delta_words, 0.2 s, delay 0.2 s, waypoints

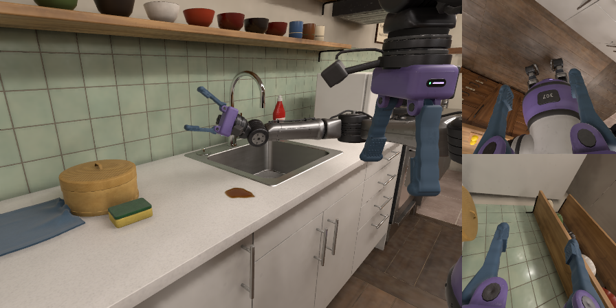R -104 107 785, -87 -41 -28, 34 -90 27, 100. L 204 120 324, 0 100 0, 0 0 100, 100. Camera 367, 0 30 96, 100 1 0

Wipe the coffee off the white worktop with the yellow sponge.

R left 80 down 100 near 60 tipnear 30 ccw 3 tipright 38 L right 0
